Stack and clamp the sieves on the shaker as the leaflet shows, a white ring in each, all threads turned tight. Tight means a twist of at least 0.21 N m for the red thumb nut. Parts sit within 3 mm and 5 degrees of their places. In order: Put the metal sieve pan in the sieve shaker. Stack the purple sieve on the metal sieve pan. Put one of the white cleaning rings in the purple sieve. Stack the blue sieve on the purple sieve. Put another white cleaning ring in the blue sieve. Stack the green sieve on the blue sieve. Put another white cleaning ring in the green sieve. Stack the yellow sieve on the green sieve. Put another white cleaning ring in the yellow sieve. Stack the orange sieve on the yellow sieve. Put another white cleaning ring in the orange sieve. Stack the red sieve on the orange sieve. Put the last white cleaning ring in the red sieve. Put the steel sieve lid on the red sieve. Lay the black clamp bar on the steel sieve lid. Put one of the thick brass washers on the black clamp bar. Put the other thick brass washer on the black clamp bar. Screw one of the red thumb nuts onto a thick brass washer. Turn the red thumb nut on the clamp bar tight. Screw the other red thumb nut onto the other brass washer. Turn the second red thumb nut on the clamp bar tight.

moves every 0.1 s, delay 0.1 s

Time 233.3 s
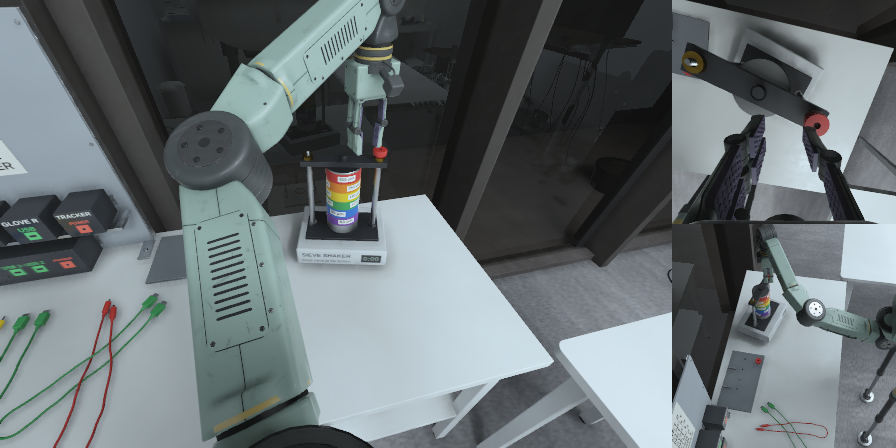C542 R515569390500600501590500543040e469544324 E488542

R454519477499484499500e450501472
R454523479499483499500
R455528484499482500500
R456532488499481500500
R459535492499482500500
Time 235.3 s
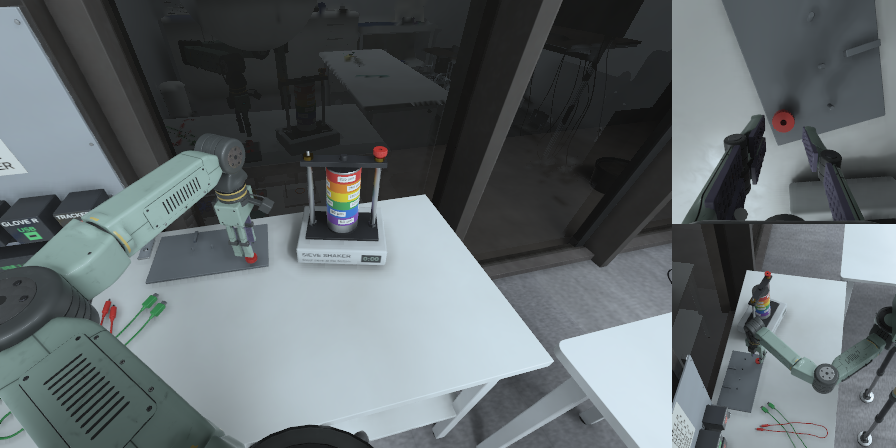C542 R447630377500600500513500599040e420572291 E488542

hold
hold
R500508500
R500517500
R500521500
R500520500
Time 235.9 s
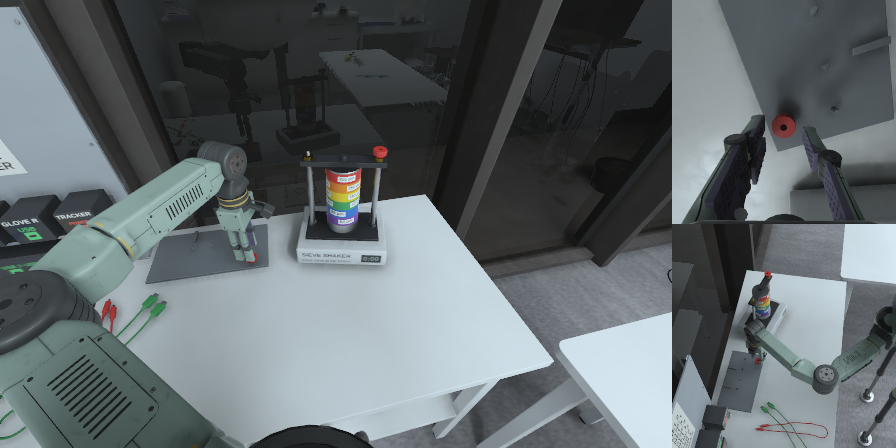C542 R447635377500600500513500599040e420574291 E488542

R500516500
R500510500
R500505500
hold
hold
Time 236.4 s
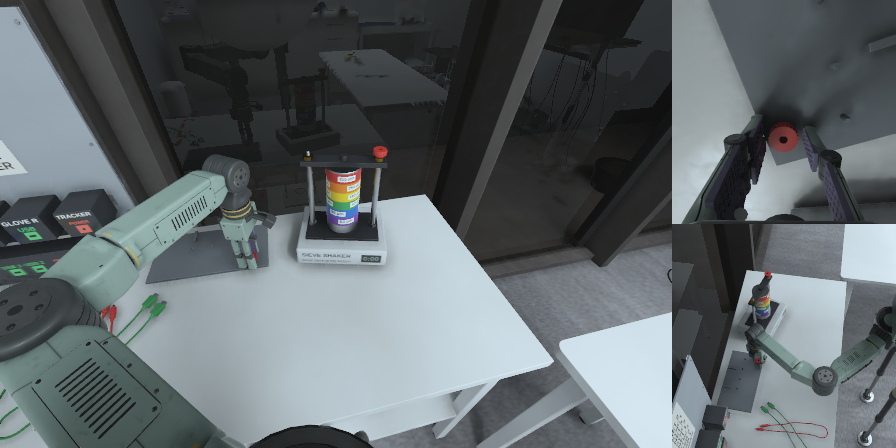C542 R446641377500600500513500599040e419577291 E488542

R500499500500500500480
hold
R500500500
hold
hold
hold
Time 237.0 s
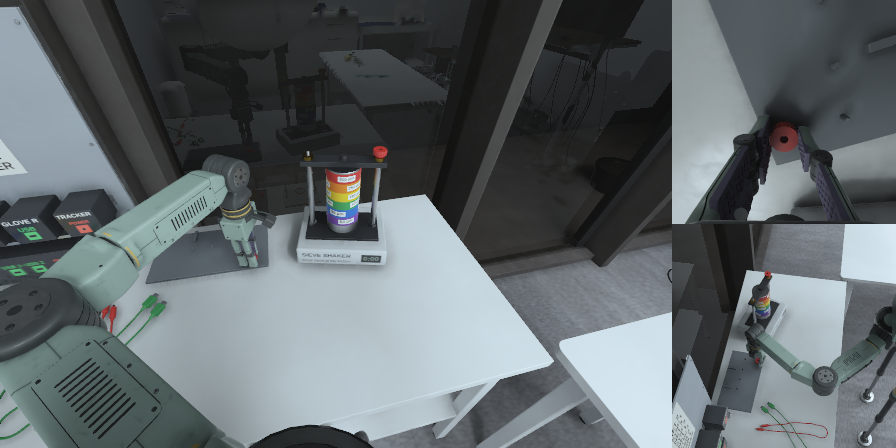C542 R446641377500600500513500599027e419577291 E488542

R500500500500500500492
hold
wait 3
R500492500
R500483500500499500500
R501474500500498500500
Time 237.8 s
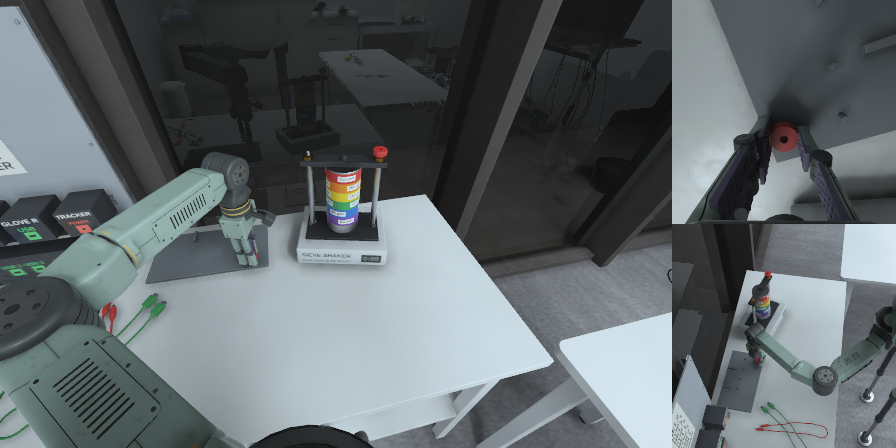C542 R447638377500600500513499599027e419577290 E488542

R503466501499496500500
R509459504499490500500
R515456507500485500500
R517457508500483500500
R517459508500482500500
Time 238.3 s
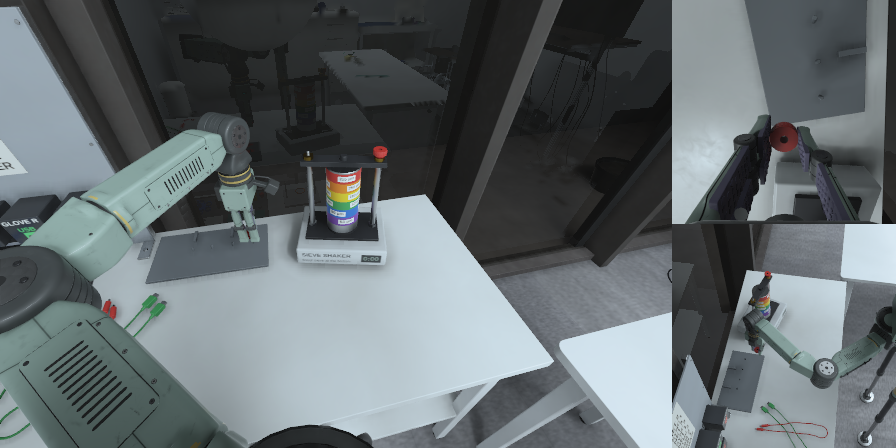C542 R451618379500600500495500600027e422566293 E488542

R517462508500482500500
R516463508500481500500
R516465507500482500500
R515465507500483500500
R515465508500482500500
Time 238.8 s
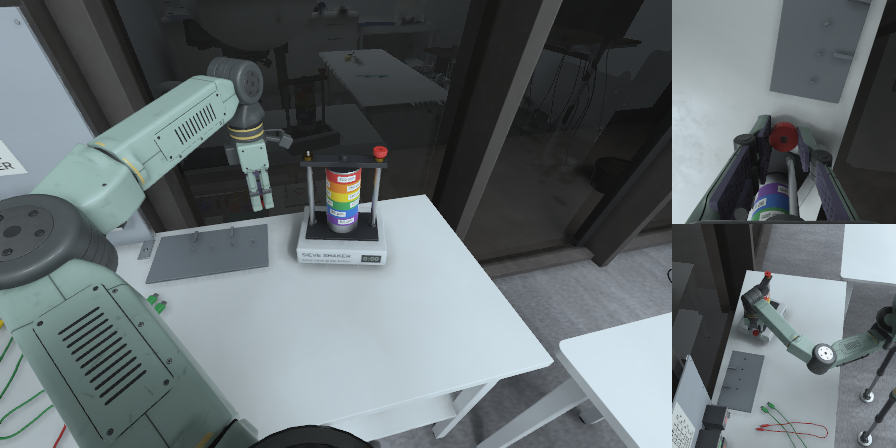C542 R460597383500600500461500592027e429554299 E488542

R516464508500482500500
R517464508500482500500
R519465508500482500500
R522466511500482500500
R526468513500482501500
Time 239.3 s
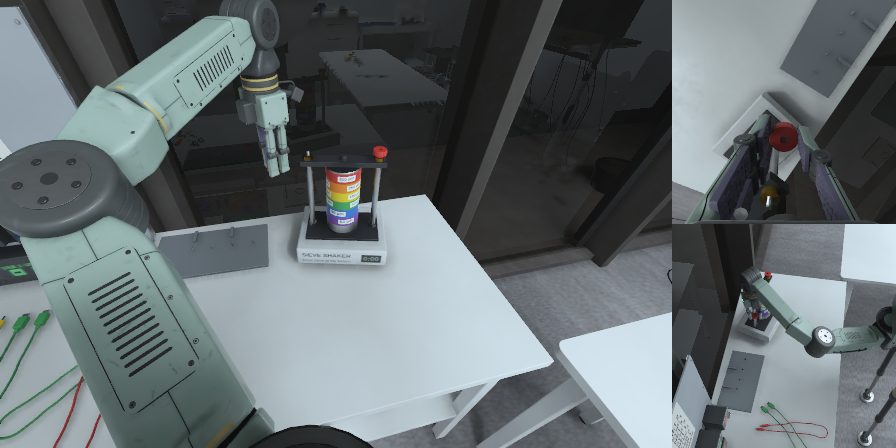C542 R470577388500600500431500573027e440544306 E488542

R528475513500485501500
R527483512501488500500
R520491510501492500500
R513497507500495500500
R507500504500497500500
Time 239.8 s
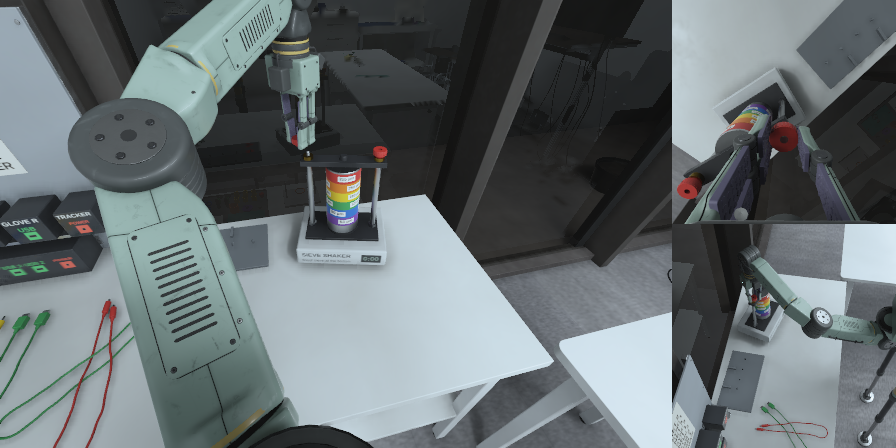C542 R483567394500600500416500555027e455537314 E488542

R504500502
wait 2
R500500500
hold
R500500500500499500500
R501501501500492500500
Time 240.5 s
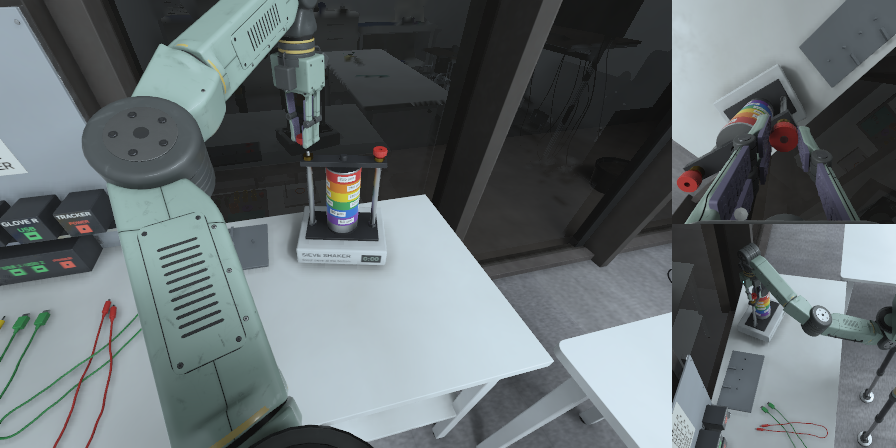C542 R485566395500600500415500553027e457537315 E488542

R502502502500486500500
R502502503500484500500
R501502503500482500500
R501502503500482500500
R502502502501483500500
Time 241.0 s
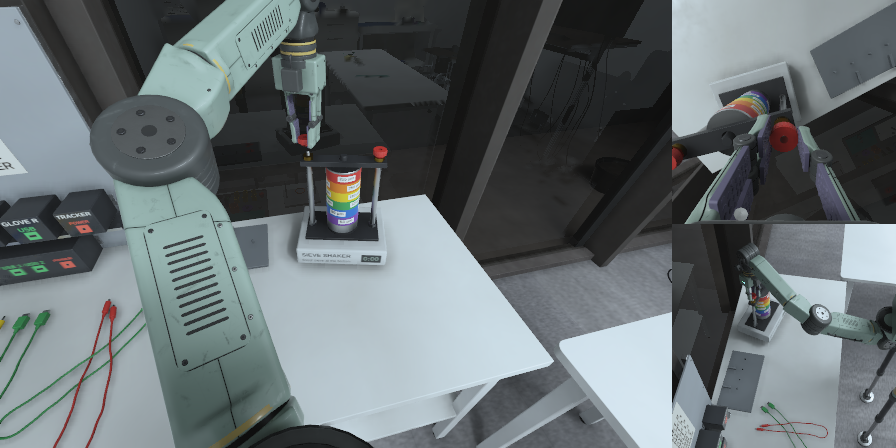C542 R485568396500600500404500527027e459537316 E488542

R502503502501483500500
R501503502500482500500
R501503502500482500500
R501503502500484500500
R501505501500488500500
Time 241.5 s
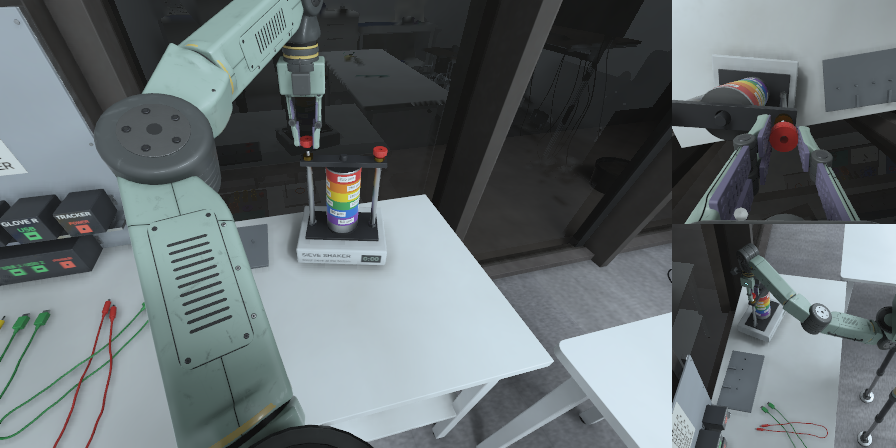C542 R486569397500600500400500494027e459537316 E488542

R500507501500492500500
R499508500500496500500
R500508500
hold
R500502500500503500500
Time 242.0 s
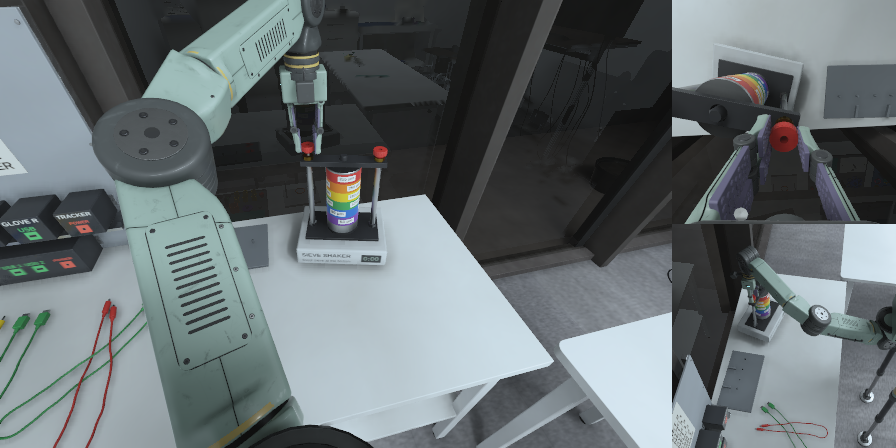C542 R486573398500600500401500483027e458538316 E488542

R500501501500521500500
R500500501500541500500
R500499501500550500500
R500499501500550500500
R500499501500552500500
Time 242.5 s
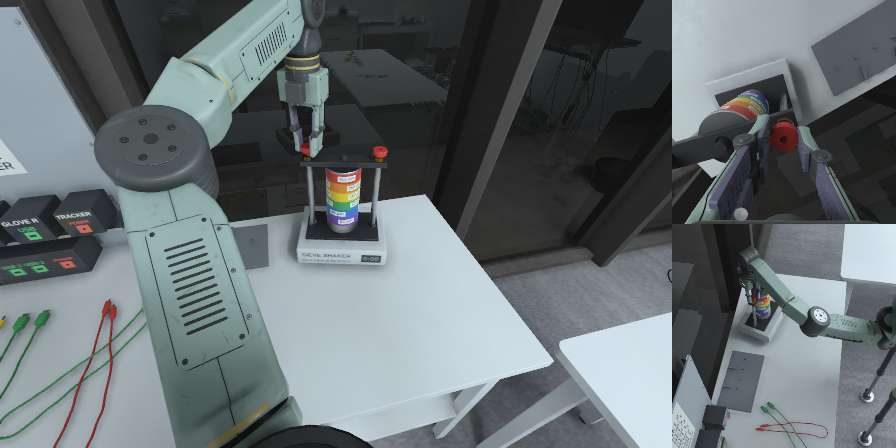C542 R486573398500600500410500543027e458540317 E488542

R501499500500551500500
R501499500500551500500
R501499500500551500500
R501499500500552500500
R501499500500551500500
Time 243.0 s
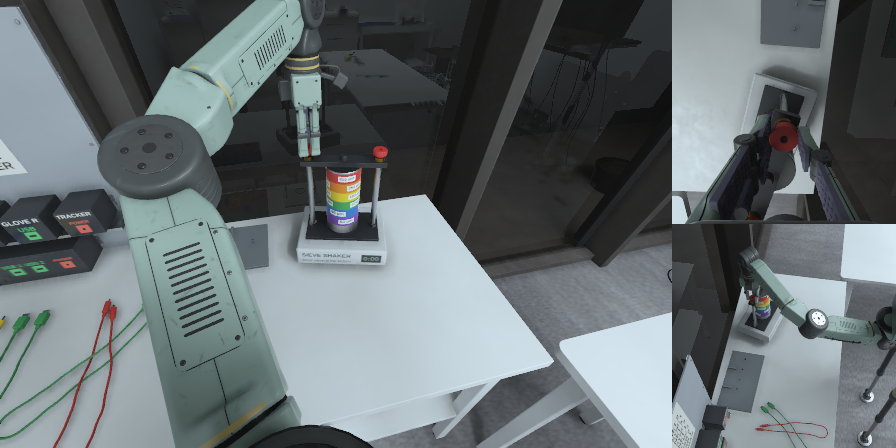C542 R486573397500600500484500599027e457542318 E488542

R501499500500551500500
R501499500499551500500
R500499499499551500500
R500499499500551500500
R500499499500551500500
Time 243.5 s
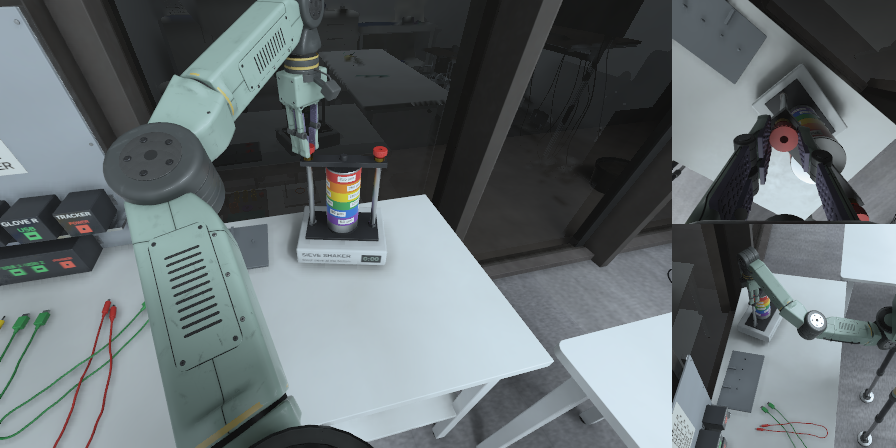C542 R486573397500600500572500569027e456545318 E488542

R500499499500551501500
R500499499500551501500
R500499499500547500500
R500498499500529500500
hold
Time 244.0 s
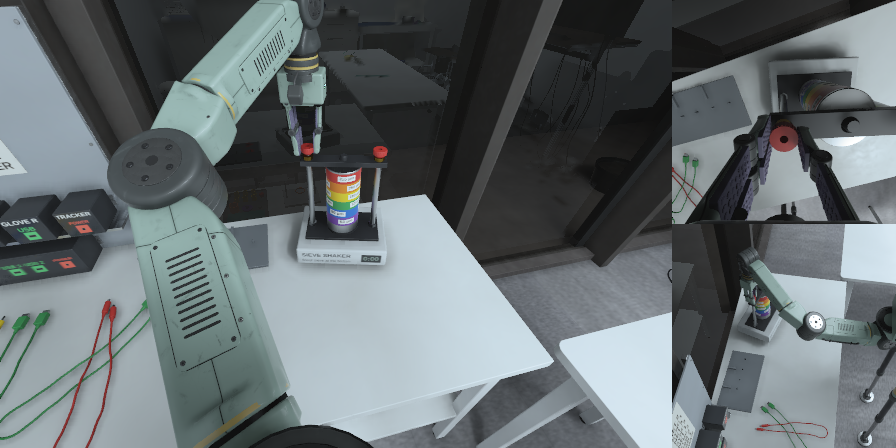C542 R486573397500600500599500486027e456547319 E488542

hold
hold
R500499499500500501510
hold
hold
hold
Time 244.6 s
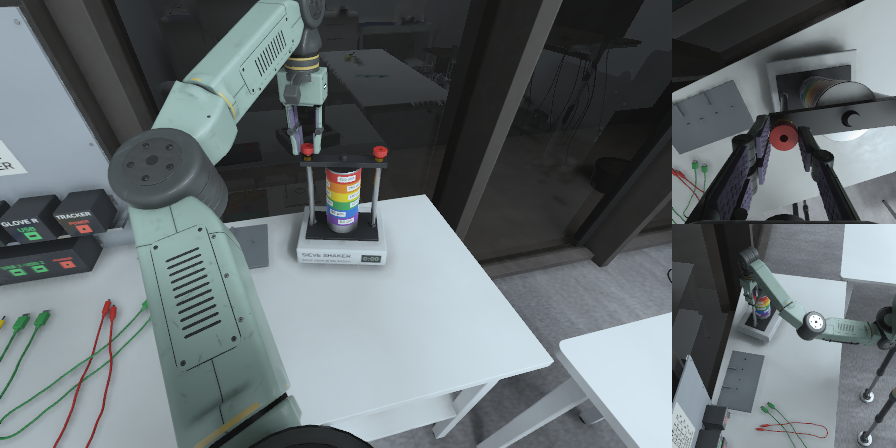C542 R486573397500600501598500482033e456547319 E488542

R499500501500488500500
R500500500500467500500
R500500500500454500500
R500500500500450500500
R500500500500449499500
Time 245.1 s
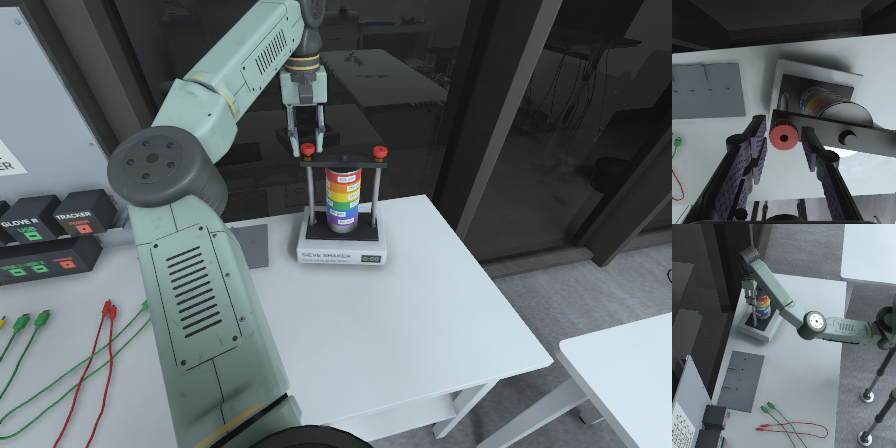C542 R486573397499600500597501523037e456546319 E488542

R500500500500448499500
R499500501500448500500
R500500501500449500500
R501500500500449500500
R500500500500449500500
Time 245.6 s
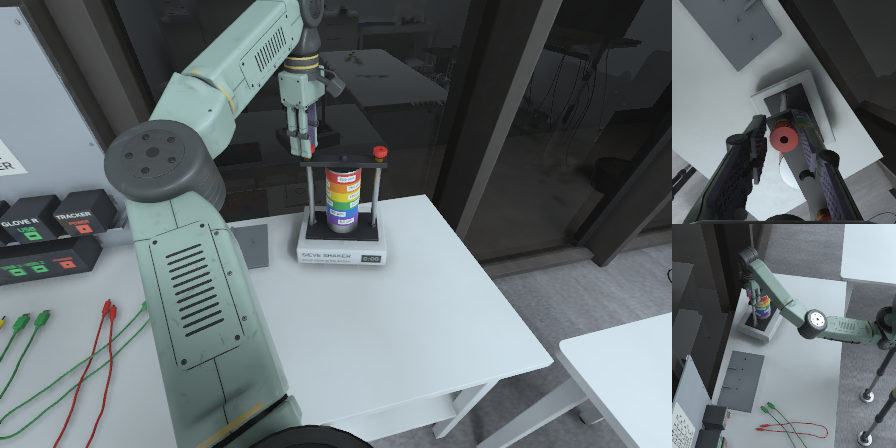C542 R486573398500600500535500594037e457544318 E488542

R500500500500449500500
R499500500500450500500
R499500500500450500500
R500500500500450500500
R500500500500450500500
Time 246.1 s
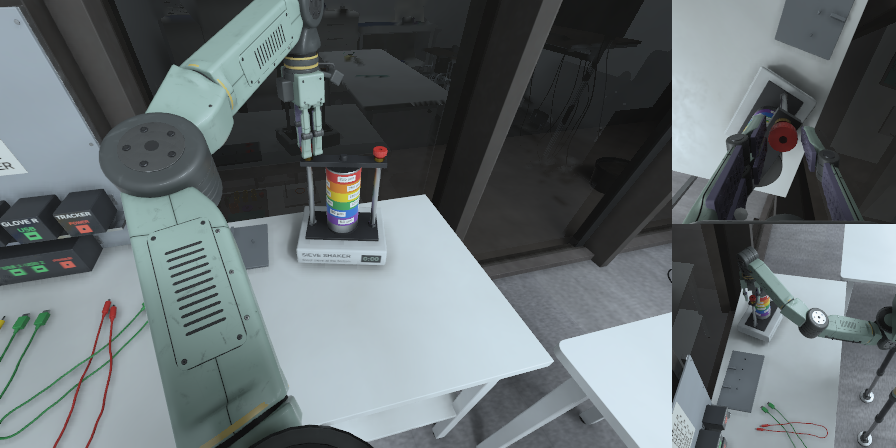C542 R486573398500600500442500581037e457542318 E488542

R500500499501448500500
R500500499500448500500
R500500500500449500500
R500500500500449500500
R500500500500450500500
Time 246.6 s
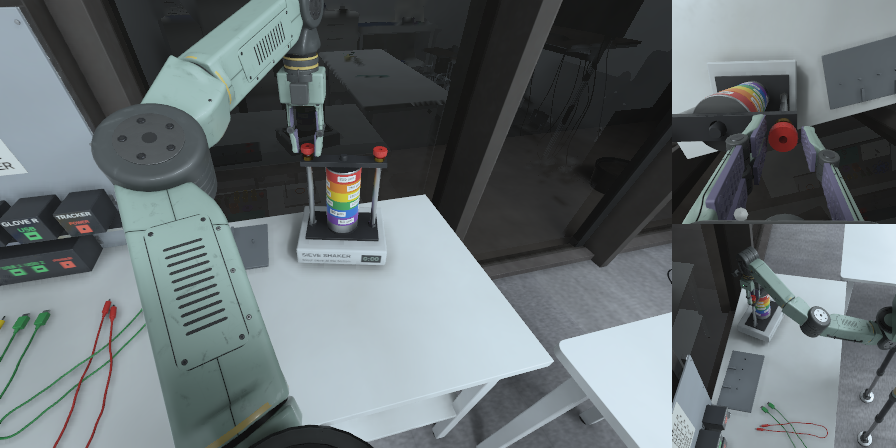C542 R486573397500600500400500497037e457539316 E488542

R500500500500449500500
R500500500500449500500
R500500500500450500500
R500500500500448500500
R501500500500449500500e499501500
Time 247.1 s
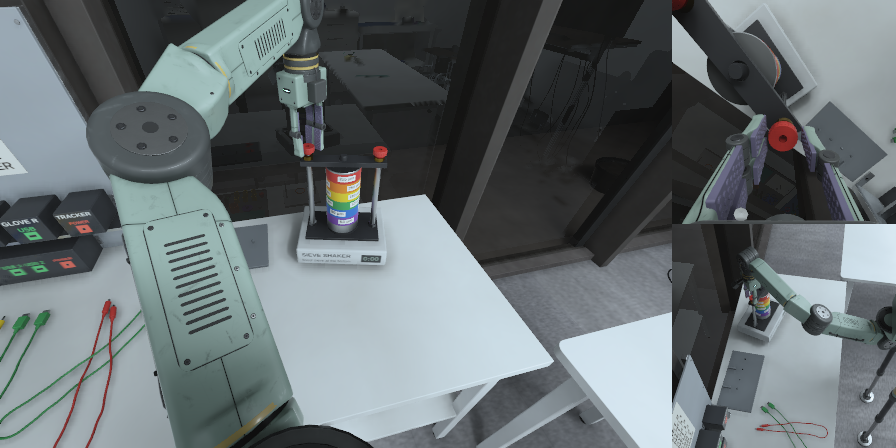C542 R486573397500600500446500416037e458536315 E488542

R501500500500449500500
R500501500500449500500
R500500500500448500500
R500499500500452500500
R500500500500461500500
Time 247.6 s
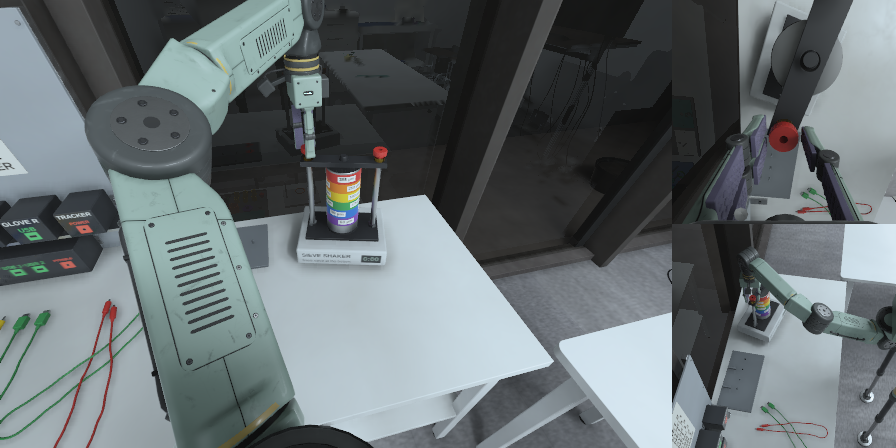C542 R486574397500600500539500408037e459534314 E488542

R500500500500472500500
R500500500500481500500
R500500500500490500500
hold
hold
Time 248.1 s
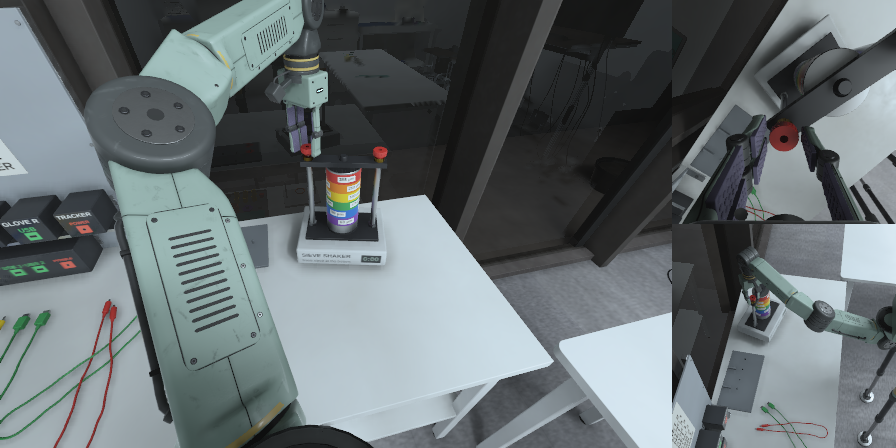C542 R486574397500600500578500438037e460532313 E488542

R501500500500500500486
hold
R500500500
hold
hold
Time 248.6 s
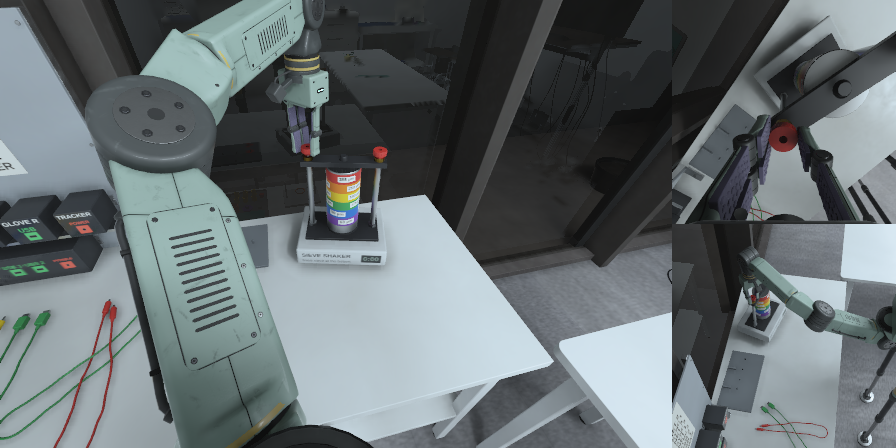C542 R486574397500600500578500438028e460532313 E488542

hold
R499500500500504500494
R499500500500523500500
R499500500500543500500
R499500500500552500500
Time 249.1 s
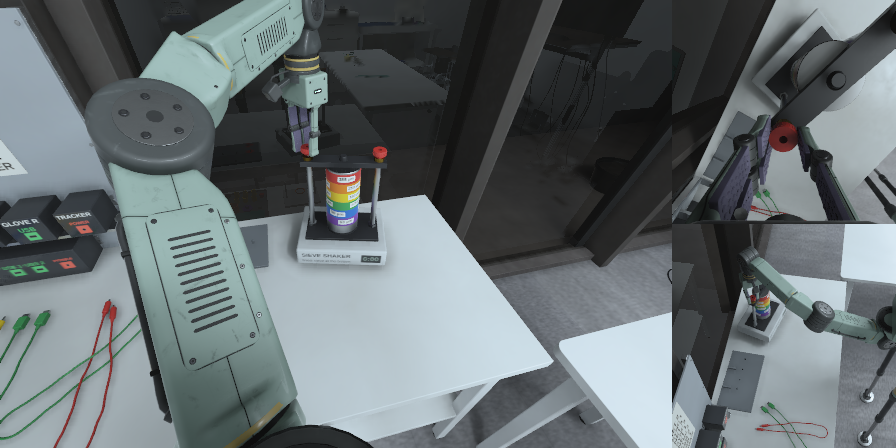C542 R486574397500600500561500421028e460533314 E488542

R499500500500555500500
R499500500500555500500
R499500500500553500500
R499500500500553500500
R499500500500555500500
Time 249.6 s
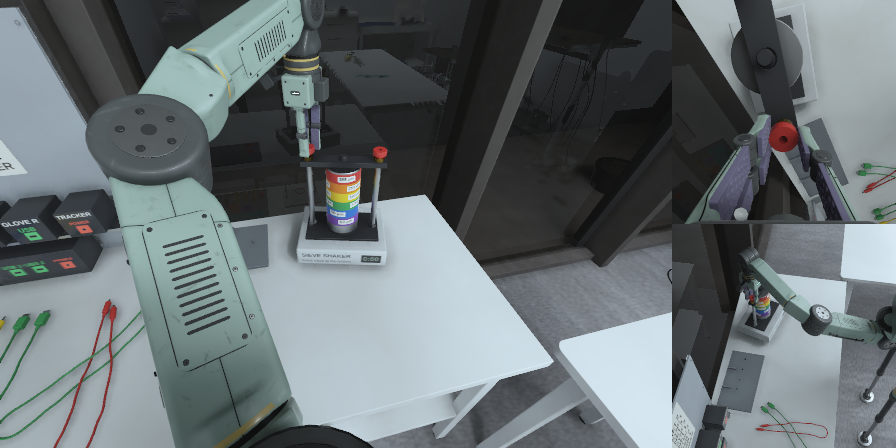C542 R486574397500600500464500407028e458537315 E488542

R499500500500554500500
R500500500500555500500
R500500500500555500500
R500500501500553500500
R500500500500553500500
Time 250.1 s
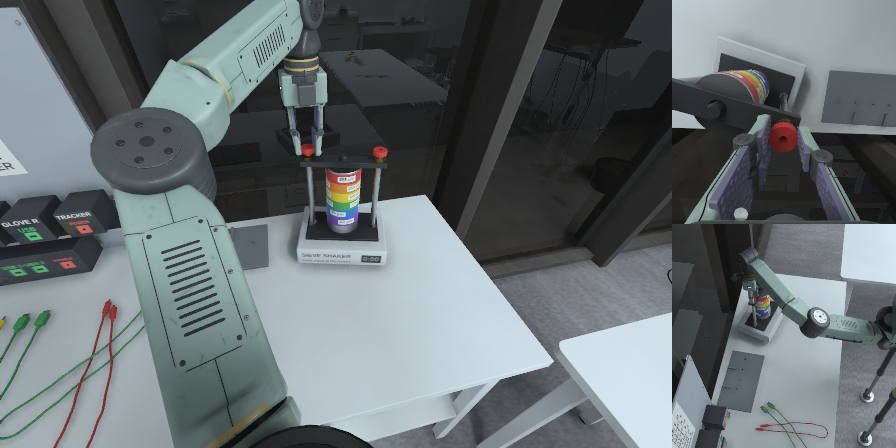C542 R486574397500600500401500485028e457540316 E488542

R500500500500553500500
R500500500500555500500
R500500500500555500500
R500500500500554500500
R500500500500554501500
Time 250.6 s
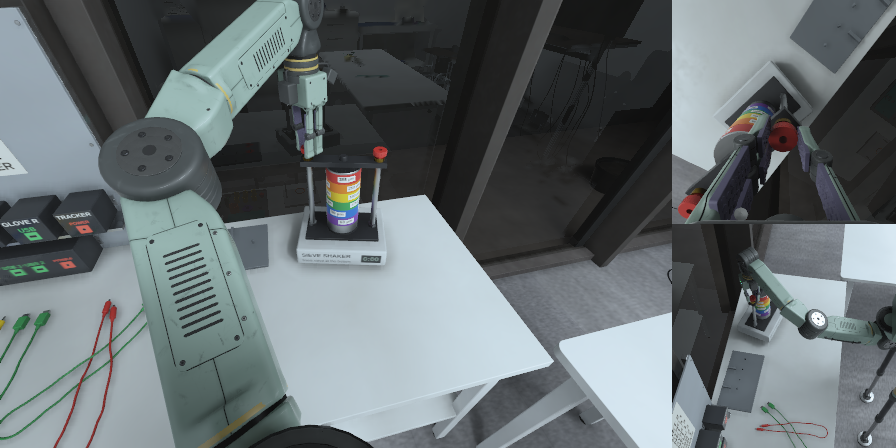C542 R486574398500600500435500576028e456543318 E488542

R500500500500554501500
R500500500500554500500
R500500500500554500500
R500500500500555500500
R500500500500553500500
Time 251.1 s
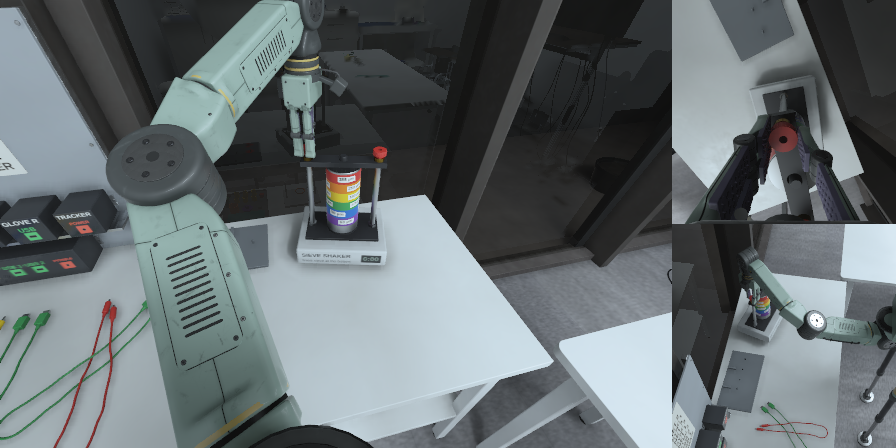C542 R486574398500600500533500594028e456546319 E488542

R500500500500554500500
R500500500500553500500
R500500499500554500500
R500500499500555500500
R500500500500551500500
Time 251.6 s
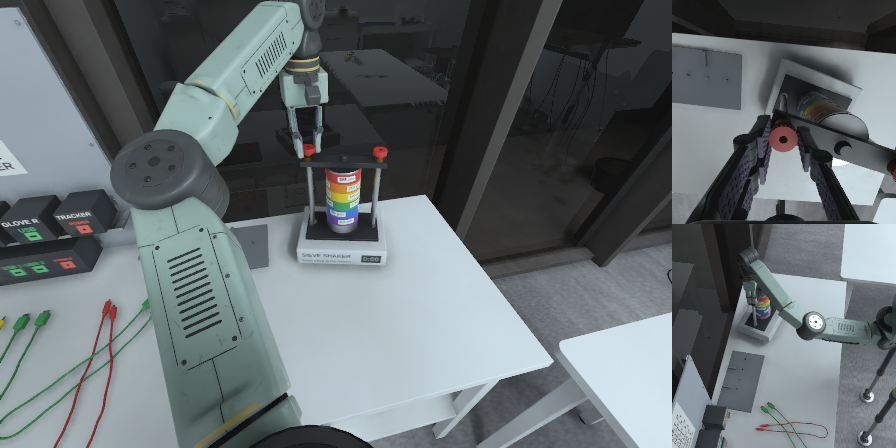C542 R486574398500600500598500520028e456547320 E488542

R500500500500530500500
R499500500500510500500
hold
hold
R500500500500500500510
R500500500500500500509
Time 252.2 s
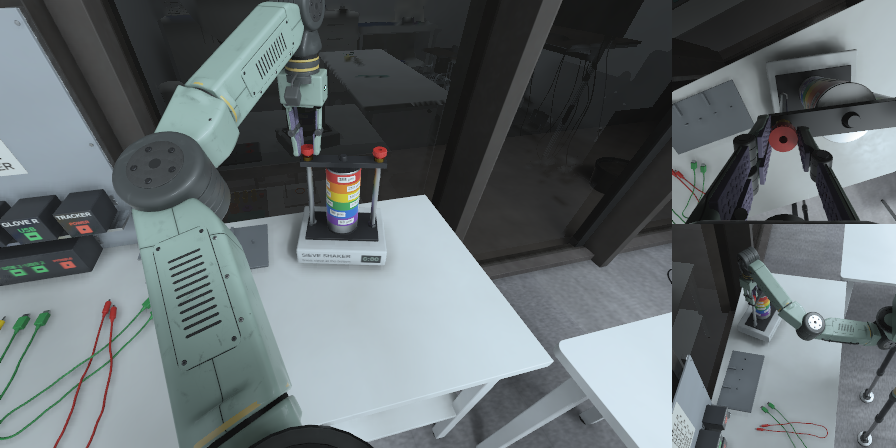C542 R486574398500600500598500482028e456548320 E488542

hold
R500500500
R500500500500497500500
R500500500500479500500
R500500500500459500500
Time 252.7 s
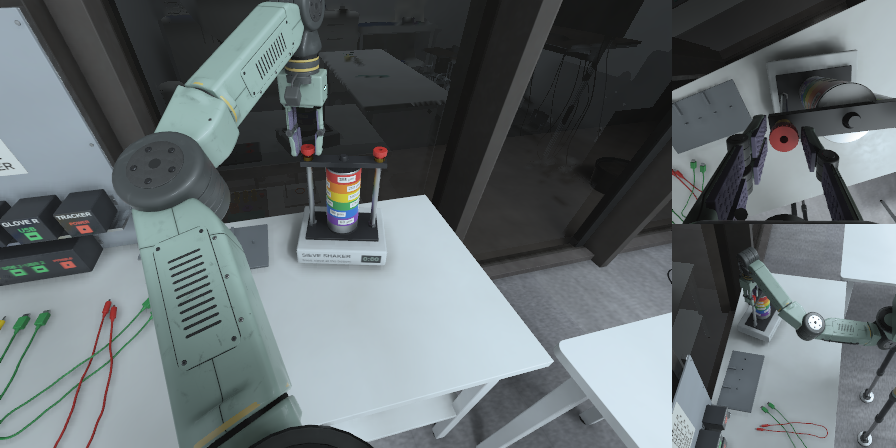C542 R486574397500600500599500484037e456548320 E488542

R500500500500450500500
R500500500500448500500
R500500500500449500500
R500500500500449500500
R500500500500449500500
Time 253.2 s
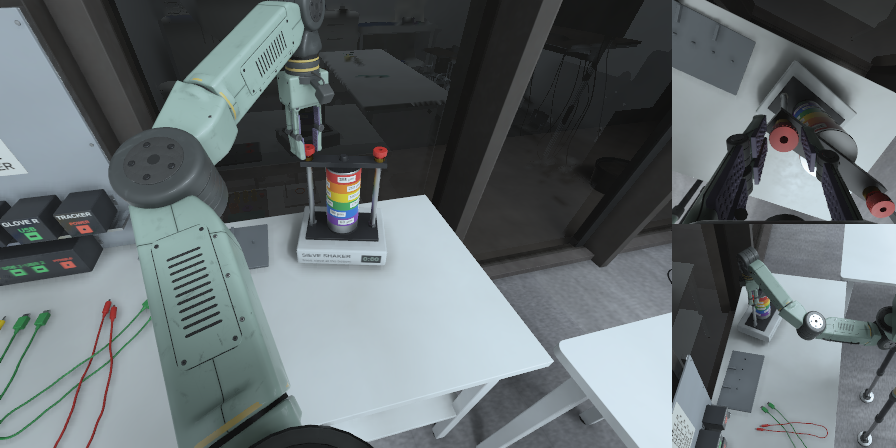C542 R486574398500600500575500567037e456546319 E488542

R500500500500450500500
R500500501500449500500
R500500500500449500500
R500500500500449500500
R499500500501449500500
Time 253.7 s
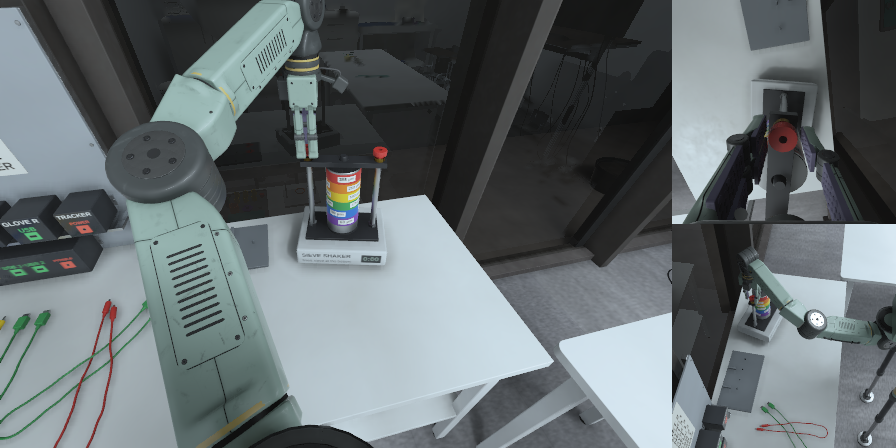C542 R486574398500600500487500599037e457544319 E488542

R500500500501448500500
R500500500500448500500
R500500500500449500500
R500500499500449500500e500499499
R499500499500449500500
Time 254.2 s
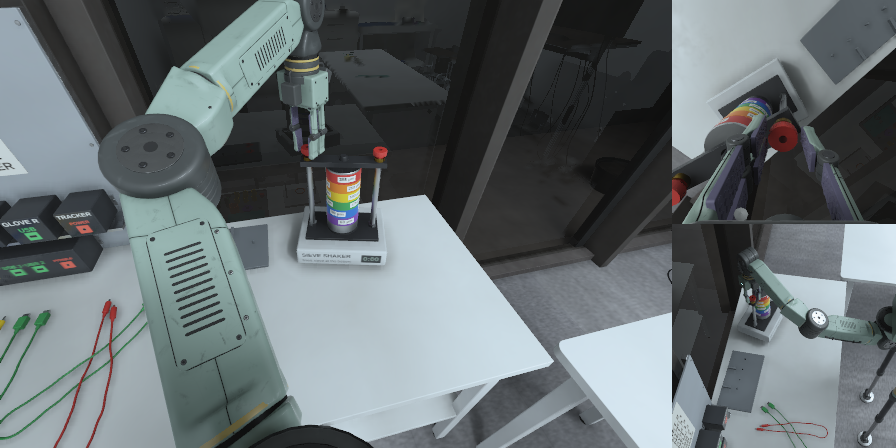C542 R486574398500600500411500545037e457542317 E488542

R499500500500449500500
R500499500500449500500
R501499500500449500500
R500500500500449500500
R500500500500450500500
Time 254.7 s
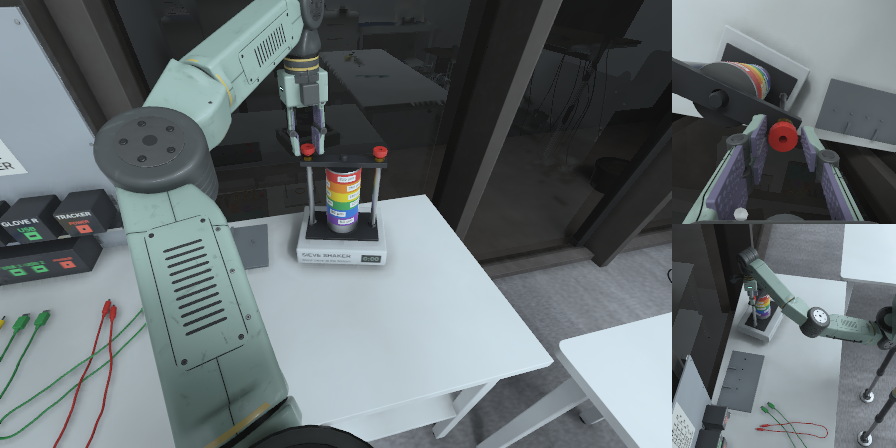C542 R486574398500600500413500451037e457540317 E488542

R500500500501450500500
R501500500501449500500
R500500499500449500500
R500500500500449500500
R500500500500449500500
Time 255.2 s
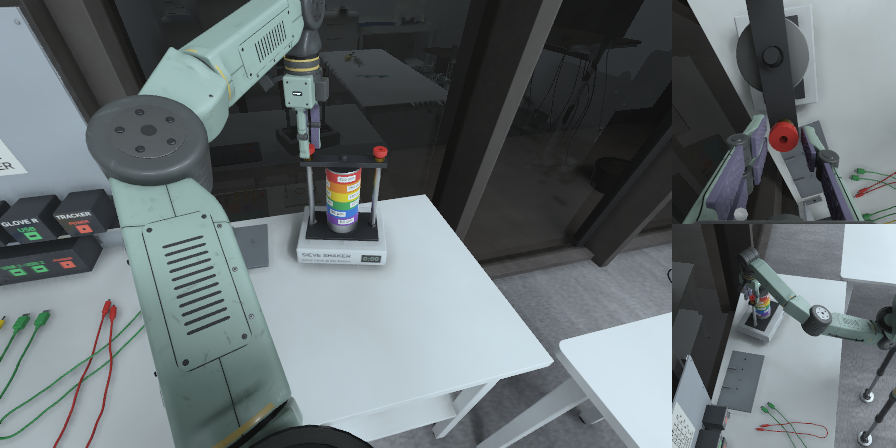C542 R486574397500600500491500400037e458537315 E488542

R500500500500451499500
R500499500500457500500
R500500500500465500500
R501500500500476500500
R500500500500486500500
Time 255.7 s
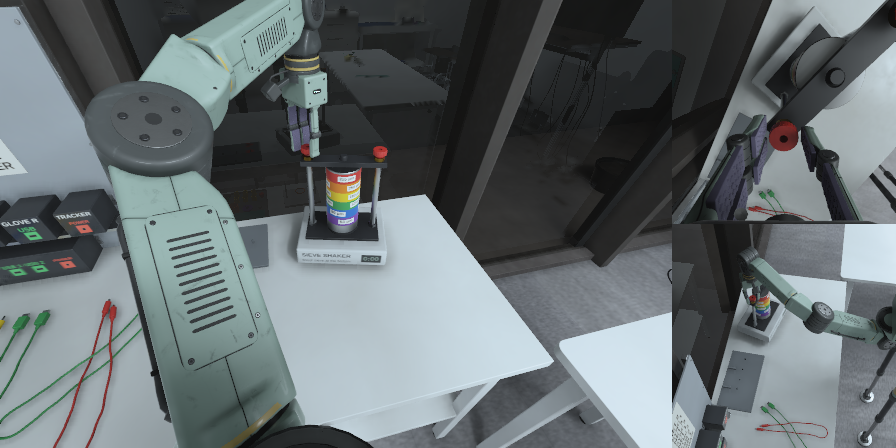C542 R486574397500600500569500428037e459533314 E488542

R500500500500493500500
hold
hold
R500500500500501500486
hold
